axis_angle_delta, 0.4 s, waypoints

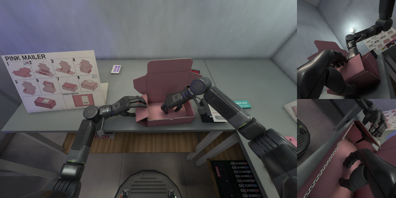R 455 -125 800, 15 -4 -99, -9 99 -5, 35, tips 15 22 124, 24 72 125, 6 72 125, -10 40 66, -22 39 59. L 426 39 851, 20 -81 -55, -13 53 -84, 66, tips 15 -6 124, 21 -87 126, 4 -87 125, -12 -88 122, -27 -88 109. Base. Head 0 50. Camera 85 -1 1379, 61 0 -79, 0 -100 0

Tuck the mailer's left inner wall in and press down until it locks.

right position: -0.1 -0.1 -0.8; rotation: -1.00 -0.02 0.00 1.0; gripper: 4.0; thumb: 0.0 0.0 0.0; index: 0.1 1.0 0.1; middle: 0.0 0.0 0.0; ring: 0.0 0.0 0.0; little: 0.0 0.0 0.0
left position: 0.3 -2.3 0.3; rotation: 0.96 0.27 -0.02 3.6; gripper: 6.6; thumb: 0.0 0.0 0.0; index: 0.0 -0.1 0.0; middle: 0.0 0.0 0.0; ring: 0.0 0.1 0.0; little: 0.0 -0.2 0.0
base: 0.0 0.0 0.0
head: -0.2 -0.1
